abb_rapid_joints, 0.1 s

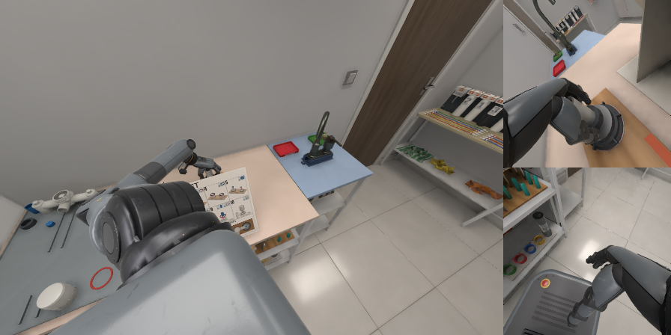R joints -14 13 -33 52 -148 16 -162, 190 -65 578, -37 37 -85, 90 -9 -43, 96, tips 17 -13 122, 29 106 123, 6 107 125, -18 107 121. L joints -35 48 33 85 91 -60 -62, 260 652 908, 1 0 -100, -97 25 -1, 51, tips 16 -13 124, 27 -80 125, 6 -80 125, -13 -40 66. Torso joints 808. Base. Head 54 46. Camera 97 65 1564, 41 56 -72, 81 -59 0
T_ROB_R: MoveAbsJ [-14.4,12.8,-32.6,52.2,-148.3,15.9,-162.3], vmax, fine, tool0;
T_ROB_R: g_MoveTo 96.0;
T_ROB_R: Set_thumb [16.9,-12.7,121.9];
T_ROB_R: Set_index [29.1,106.0,123.5];
T_ROB_R: Set_middle [5.6,107.1,124.6];
T_ROB_R: Set_ring [-18.0,106.9,121.0];
T_ROB_L: MoveAbsJ [-34.9,47.6,33.2,85.0,91.5,-60.2,-61.8], vmax, fine, tool0;
T_ROB_L: g_MoveTo 51.1;
T_ROB_L: Set_thumb [16.4,-12.5,123.7];
T_ROB_L: Set_index [26.6,-80.3,124.8];
T_ROB_L: Set_middle [5.6,-80.0,124.7];
T_ROB_L: Set_ring [-13.1,-40.4,66.2];
Set_torso [808.0];
Set_base [0.0,0.0,0.0];
Set_head [54.0,45.8];

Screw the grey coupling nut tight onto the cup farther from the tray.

T_ROB_R: Set_thumb [16.8,-12.7,121.9];
T_ROB_R: Set_index [29.1,105.9,123.5];
T_ROB_R: Set_middle [5.6,107.0,124.6];
T_ROB_R: Set_ring [-18.0,106.8,121.1];
T_ROB_L: MoveAbsJ [-34.2,48.0,33.1,83.9,92.3,-61.5,-64.2], vmax, fine, tool0;
T_ROB_L: g_MoveTo 43.8;
T_ROB_L: Set_thumb [16.4,-16.5,123.7];
T_ROB_L: Set_index [26.6,-75.3,124.8];
T_ROB_L: Set_middle [5.6,-75.0,124.8];
T_ROB_L: Set_ring [-13.3,-40.6,65.7];
Set_head [53.9,45.8];
